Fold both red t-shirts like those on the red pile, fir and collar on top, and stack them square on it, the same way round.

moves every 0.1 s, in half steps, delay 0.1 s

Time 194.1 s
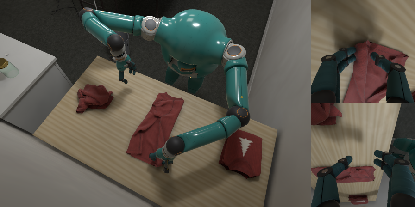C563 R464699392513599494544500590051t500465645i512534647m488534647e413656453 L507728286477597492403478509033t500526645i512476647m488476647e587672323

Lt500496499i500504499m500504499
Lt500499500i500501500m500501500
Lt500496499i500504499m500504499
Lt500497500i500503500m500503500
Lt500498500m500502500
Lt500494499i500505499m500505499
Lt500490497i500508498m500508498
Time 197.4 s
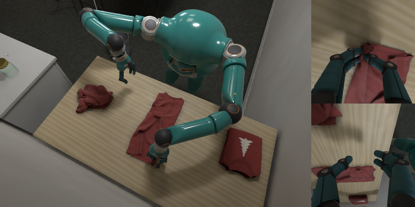C563 R464699392512599494544500590051t500465645i512534647m488534647e413656453 L503726287493598480402497519000t500508644i512492646m488492646e577667325

L481502506488510477500i500507497m500506497
L479506507488508477500t500493497m500507497
L478510505487508480500
L480510504487508482500
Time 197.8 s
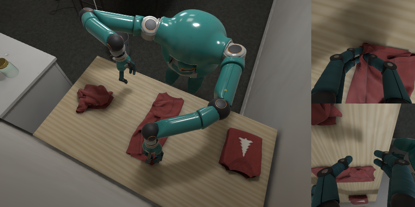C563 R464699392512599494544500590051t500465645i512534647m488534647e413656453 L498726288510595469405518525000t500508644i512492646m488492646e562666331

L484510503491508484500
L488510503494506487500
L492506501
L496502502
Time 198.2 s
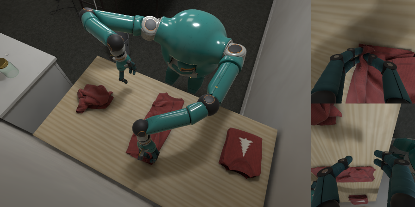C563 R464699392512599494544500590051t500465645i512534647m488534647e413656453 L495728288518591463409530529000t500508644i512492646m488492646e554668335

L498502501499500498500
hold
hold
hold
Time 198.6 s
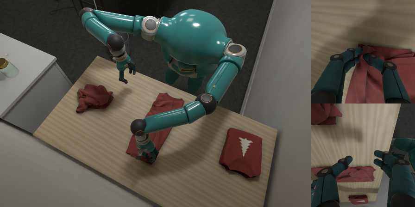C563 R464699392513599494544500590051t500465645i512534647m488534647e413656453 L495728288519591462409531529000t500508644i512492646m488492646e554668335

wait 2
L500500500501500502500
L502500499503500507500t500494498i500506498m500506498
L502500499506500513500t500500499i500501499m500500499
L502500499507500516500t500506501i500496500m500496500
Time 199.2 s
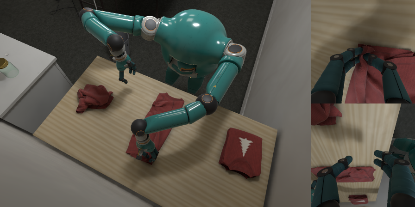C563 R464699392513599494544500590051t500465645i512534647m488534647e413656453 L495728288517591463409529529000t500508644i512492646m488492646e555668334

L502498499507500516500t500507502i500494501m500494501
L502498499509500516500t500510502i500490501m500491501
L502496499508500514500t500506501i500494501m500494501
L501496497507500515500t500506500i500494500m500494500
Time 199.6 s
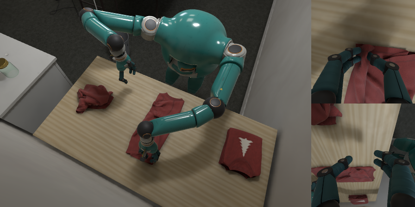C563 R464699392513599494544500590051t500465645i512534647m488534647e413656453 L495728288506595469406516530012t500515646i512486646m488486646e562667330

L502496499507500516500
L502498499506500513500t500503500i500497500m500497500
L499494498507500510500t500503500i500497500m500497500
L499492498508500514500
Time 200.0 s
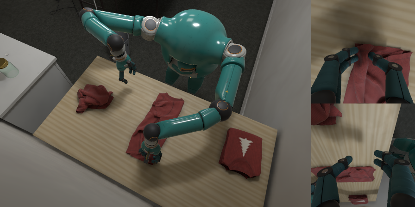C563 R464699392513599494544500590051t500465645i512534647m488534647e413656453 L495727288495596474405503531024t500521646i512480647m488480647e569668327

L502490499511500519500t500503500i500497500m500497500e534498487
L502490499512500523500
L501492497513502525500t500503500i500497500m500497500
L499494498513502525500
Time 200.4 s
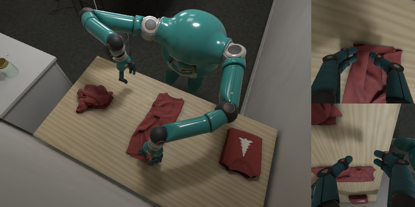C563 R464699392513599494544500590051t500465645i512534647m488534647e413656453 L495725288482596480405489530029t500524646i512478647m488478647e575668325

L500494500512500523500t500502500i500498500m500497500
L496496502511500519500m500498500
L493498503509500516500i500499500
L484500507
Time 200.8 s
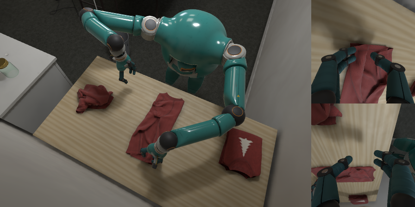C563 R464699392513599494544500590051t500465645i512534647m488534647e413656453 L494724288466593489409470529034t500526646i512475647m488475647e583671323

L477502512
L477504512500500500500
L484508509
L490510507
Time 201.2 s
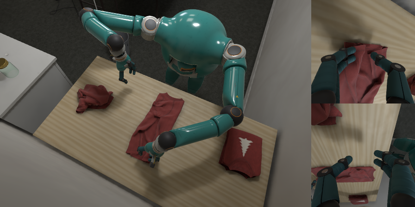C563 R464699392513599494544500590051t500465645i512534647m488534647e413656453 L490725290463592491410466528035t500526646i512475647m488474647e581672324

L495510502
hold
L500502500
hold
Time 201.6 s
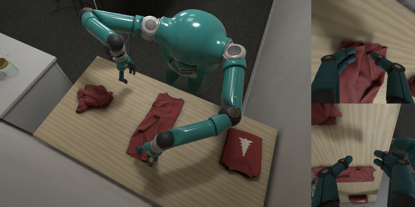C563 R464699392513599494544500590051t500465645i512534647m488534647e413656453 L489726291463592491410466528035t500526646i512475647m488474647e579673324

hold
L502494499i500499500
L504486500t500502500i500498500m500499500
L507472501
L512462503t500502500i500498500m500498500
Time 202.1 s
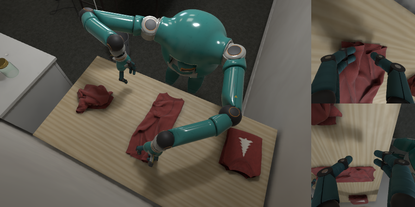C563 R464699392513599494544500590051t500465645i512534647m488534647e413656453 L489725291463592491410466528036t500527646i512474647m488474647e580672324

L518454507502496499500m500498500
L526452510505492496500t500502500i500498500m500498500
L532452518505486491500
L537454525506480489500m500498500
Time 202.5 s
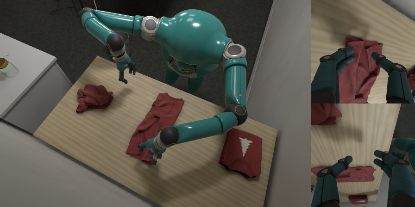C563 R464699392513599494544500590051t500465645i512534647m488534647e413656453 L493715293464593491409467525040t500529646i512472647m488472647e584667323

L541458534509478490500i500499500m500499500
L547462541509478490500t500501500i500499500m500499500
L549468546508480488500m500499500
L550474548508480488500t500501500i500499500
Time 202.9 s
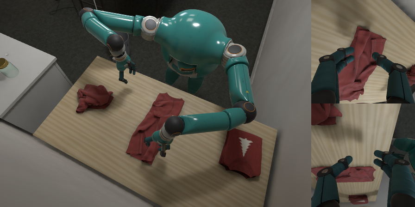C563 R464699392513599494544500590051t500465645i512534647m488534647e413656453 L504705301474596491404474506043t500530646i512471647m488471647e592659323

L545484546507484490500
L537490538506488493500
L525494526505492496500e519484503
L516498517503494497500e510486502
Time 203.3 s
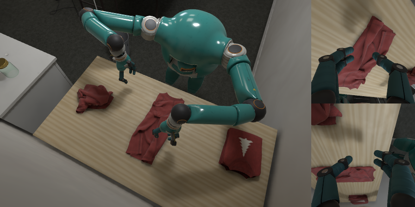C563 R464699392513599494544500590051t500465645i512534647m488534647e413656453 L512702310480598492402479495044t500531646i512470647m488470647e596657323

L508500508e504498500
L503500501502500499500
hold
hold
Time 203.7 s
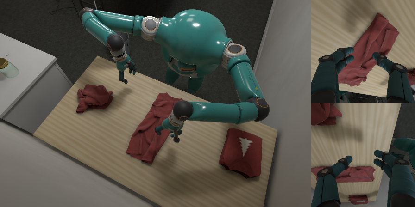C563 R464699392513599494544500590051t500465645i512534647m488534647e413657453 L514702312481598493402481492044t500531646i512470647m488470647e598656324

R499500494 L497502499500498500500
R502500484i500499500m500499500 L497502497500496500500
R504500470498500501500t500501500 L497500493502492499500
R505500458 L495500489503490501500
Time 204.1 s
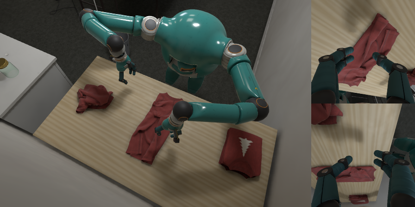C563 R464699390513599494544500590051t500465645i512533647m488534647e412657451 L514702312482598493402481491044t500531646i512470647m488470647e598656324

R508502444497500503500t500504499i500497499m500497499e505512437 L492502488501486502500
R508504431t500502500i500498500m500498500 L491502484501482502500
R508502424497500503500t500503500i500497500m500497500 L489502481503480501500
R509504422497500503500t500499500i500501500m500500501 L489504481503478501500t500499500i500501500m500501500
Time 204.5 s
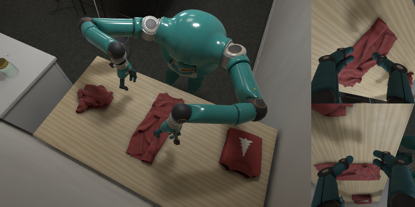C563 R465699378511599493544502590046t500468645i512531646m488531646e413661438 L512702309482598492404480480044t500531646i512470647m488470647e596656324

R507504422495502504500t500500501i500499500m500499500 L489504481501478502500
R508504424t500501500 L487504480501480502500t500498500
R508506424495500504500t500504499i500497499m500496499 L487504480503480501500t500499500
R506508425t500502500i500498500m500498500 L487506482503478501500i500501500m500501500
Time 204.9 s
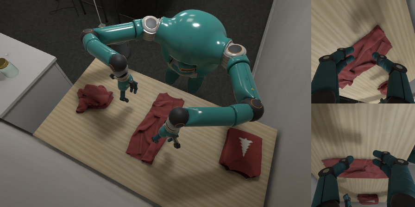C563 R467700361509599491544505590045t500468646i512531646m488531647e418664422 L510703304482598491409480465042t500530646i512471647m488471647e593656324

R506506425496500502500t500503500i500498500m500498500e528502446 L489508481503478501500
R505506428495502502500t500500501e527500453 L488508479501480502500
R505508428495502504500e531502451 L487508480501480502500
R505510428495500504500t500501500e534502450 L485508481503478501500t500499500i500501500m500501500
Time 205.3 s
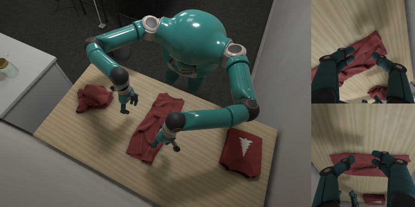C563 R468702344507599488544508589040t500472645i512528646m488528647e424665410 L507704300482598490416480450041t500530646i512471647m488471647e589657324

R504510426t500501500 L484508479503476501500
R503512429497500503500 L484512479504476500500t500498500
R501516429i500499500m500499500 L484514479504474500500t500499500m500501500
R501522429497500503500i500501500m500499500 L482518480504472500500t500498500i500501500
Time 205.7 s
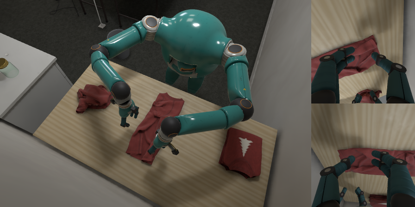C563 R469704328504599487544510589039t500472646i512528646m488528646e432666399 L504706295484598489426481436039t500529646i512472647m488472647e584658324

R501526429i500499500 L480522480504472500500t500499500
R500530432497500503500t500501500i500501500 L479524478504472500500i500501500m500501500
R501530434i500498500m500499500 L479524478504474500500
R500530436497502503500 L478526481504476500500
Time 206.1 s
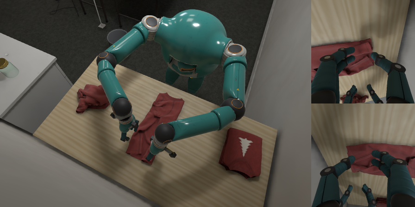C563 R469710311502599486544512589038t500472646i512528646m488527646e446668387 L499712290486599490443484419037t500527646i512473647m488473647e574661326

R501526447 L482522484503478501500
R500522461i500501500 L486518489502482499500i500501500
R499516472499500503500i500500501 L490512493502488499500
R499510483 L493508494500494500500
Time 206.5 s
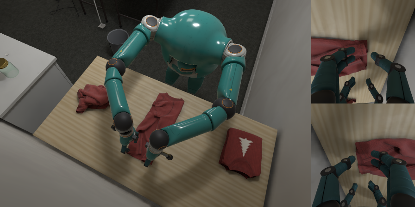C563 R469715301501599485544513589037t500473646i512526646m488526646e454669382 L496716287488599490455486412037t500527646i512473647m488473647e569663328

R500502491498500501500i500499500
hold
hold
hold
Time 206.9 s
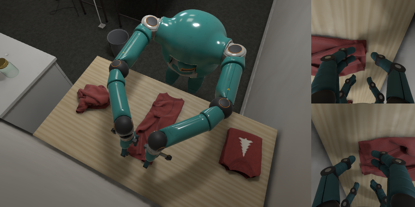C563 R469717299500599485544514589036t500473646i512526647m488526646e457669380 L495717286488599490458486411036t500527646i512474647m488473647e567663328

R500506500 L500506500
R499514498 L497514499502500499500
R500526496 L495526498
R501536493502500499500 L495534498
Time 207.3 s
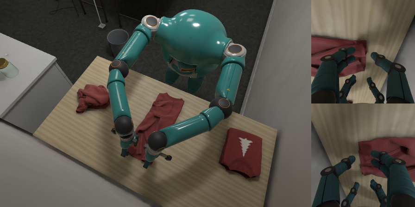C563 R469718299500599484544514589036t500473646i512526646m488526646e457670380 L495718286488599490458486410036t500527646i512474647m488473647e567664328

R501540493 L494538496502500499500
R502538495502500499500 L492538497
R500528496 L493528499
R501516497 L497516499
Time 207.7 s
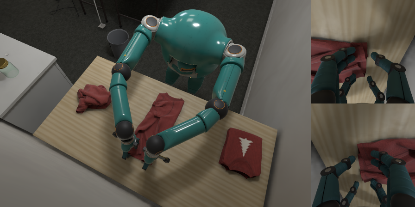C563 R469726297501599486544513589036t500473646i512526646m488526646e459674379 L494726285489599492458488410036t500527646i512474647m488473647e564668329

R500506500 L500508500
R500502500 L500504500
hold
Lm500501500
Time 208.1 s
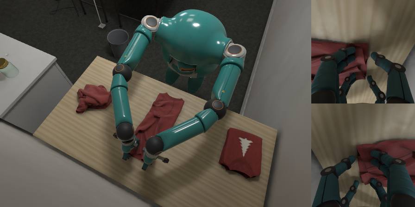C563 R470728297501599486544512589036t500473646i512526646m488526646e460675379 L494728285489599492458488410036t500527646i512474647m488474647e563670330

hold
R500504500 L500502500
R500506500 L500506500
R500506500
hold
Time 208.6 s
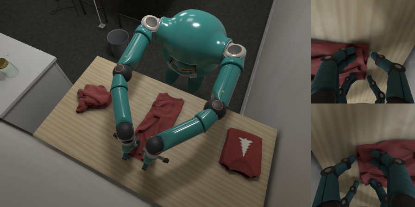C563 R470729297501599486544512589036t500473646i512526646m488526646e460675379 L494729285489599492458487410036t500527646i512474647m488474647e564670330

hold
R501502502502500499500 L501504502502500499500
R502502505505500498500 L502504505505500498500
R506504508507500497500i500501501 L504504509507500497500i500499500
R508504512507498497500 L506504513507500497500
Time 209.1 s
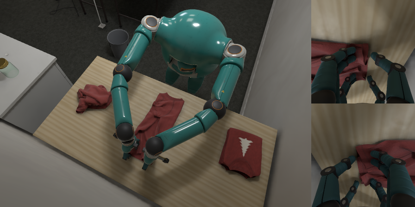C563 R470729298501599488544510589036t500473646i512525646m488526646e461675379 L494729286489599493458490410035t500527646i512475646m488475646e563670330

R508504514509498496500i500502501 L507504516509502496500m500498500
R507504516509500496500m500501501 L507504516509502496500i500498500
R510504517510500493500i500503501 L508504518511500495500m500497501
R508504518510498493500 L508504518513500494500
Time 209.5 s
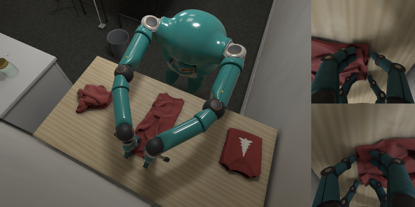C563 R472729301504600494544503590035t500473646i512525646m488526646e462675378 L495730289492600500457496410035t500527646i512475646m488475646e562671330

R508506518511498495500i500503501 L508504518510502493500i500498501
R508506518511500495500i500503501 L507504516508502494500
R509504516511500495500i500504501 L507504516509502496500
R508506514509500496500m500501500 L508504514509500496500
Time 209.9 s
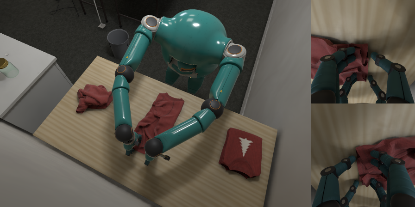C563 R474730305509600502543494590036t500473646i512525647m488526647e463676378 L497730293496600508456506410036t500527646i512474647m488474647e561671331

R507508510507498497500 L507504510507500497500m500498500
R504508509505498498500i500500499 L503504507505500498500
R503508507i500499500
R502510505504500498500t500502500i500498500
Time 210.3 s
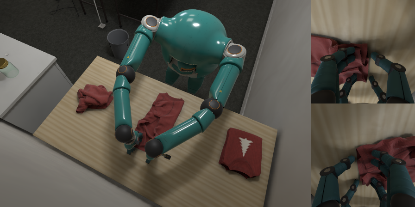C563 R475730307511599506542490590039t500471646i512528647m488526647e464676377 L499730296498599514456512411037t500528646i512473647m488473647e560671331

Rt500503500i500499500
hold
Lm500500501
Rt500504500 Lt500499499i500500499
Lt500498499i500501499m500501500
hold
Lt500499500
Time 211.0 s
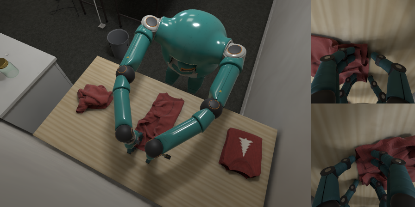C563 R475730307511599507542489590036t500473646i512526647m488526647e464676378 L499730296499599514456512411036t500527645i512474646m488474647e560672331

hold
R500508500507500497500t500502500 L499504498503502497500i500500501
R498506501515500493500t500504500i500498500m500497500 L498504501508502494500t500499501m500502500
R502506504513500494500t500504499i500497499m500497499 L499504503509500496500t500499500i500501500
Rt500506498i500494498m500494498e553490485 L501504502t500495499i500504499m500505499
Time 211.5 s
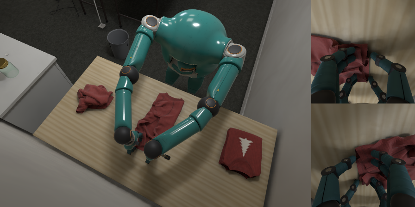C563 R475729307513598511542484589034t500474645i512526647m488526647e472673375 L499730296501599516456515411035t500526645i512474647m488474647e556672334

Rt500507498i500493498m500494498 Lt500490498i500508498m500508498
Rt500503499i500496499m500496499 Lt500490498i500508498m500508498
Rt500500501i500499501m500499501 Lt500496499i500504499m500504499
Rt500501500i500498500m500498500e508500499 Lt500498500i500503500m500503500
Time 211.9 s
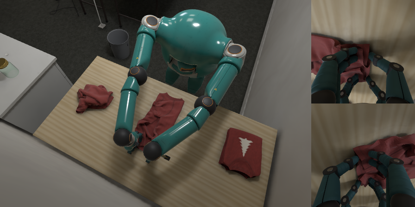C563 R475730308514598514542482589021t500481643i512520645m488520645e479672373 L499731296501598519456517412019t500517643i512481645m488482645e554672335

Rt500502500i500497500m500497500 Lt500500501i500501501
Rt500502500i500498500m500498500 Lt500501501i500500501m500501501
Re508500499
Rt500504499i500496499m500496499 Lt500498500i500503500m500503500
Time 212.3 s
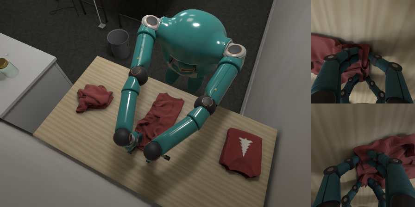C563 R475730308514598514542481589018t500483643i512518646m488518645e480672373 L499730296501598519456517412018t500517644i512482646m488483646e554672335

Rt500505499i500495499e485504500 L500502500
Ri500496499 Li500502500
Rt500501500m500499500
Rt500499502i500500501m500500501 Lt500501501m500501500
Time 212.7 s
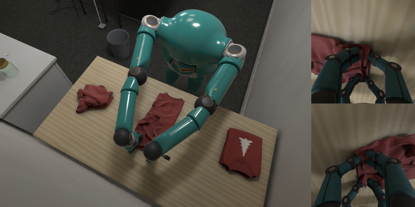C563 R475730308514598514542481589011t500487643i512514645m488515645e479672373 L499730297501598519456517412015t500516644i512484646m488484646e554672335

R501500502t500500501i500499500m500499500e491504500 Lt500499500i500502500m500502500
Rt500502500i500498500m500498500e483504501 L500502500t500496499i500503499m500504499
R498500501500500500500t500501500e485504500
Rt500500501i500500501m500500501e491502500 Lt500498500i500502500
